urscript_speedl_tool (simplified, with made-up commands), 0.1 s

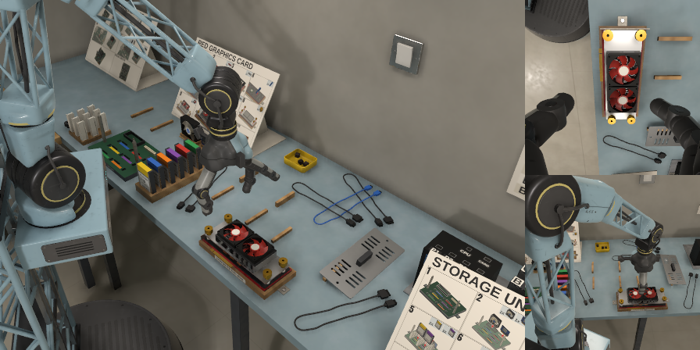R -80 766 918, 1 100 1, 76 -1 65, 94, tips 0 -59 176, 30 121 160, 0 58 178, -30 125 157. Base. Camera 983, 0 61 79, 100 0 0

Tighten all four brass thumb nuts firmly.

speedl(in_tool([0.024, 0.017, -0.019, 0.02, -0.01, -0.13]), a=5)
rq_move(87)
set_thumb([0.000, 0.000, 0.000])
set_index([0.000, 0.000, 0.000])
set_middle([0.000, 0.000, 0.000])
set_ring([0.000, 0.000, 0.000])
set_base([0.000, 0.000, 0.00])
